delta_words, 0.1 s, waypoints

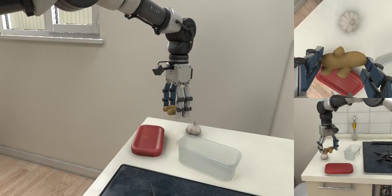R 109 220 627, 3 100 1, 34 0 -94, 86. Camera 327, 1 28 96, 100 -4 0

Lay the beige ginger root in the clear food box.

R right 21 down 1 near 57 ccw 11 close 9
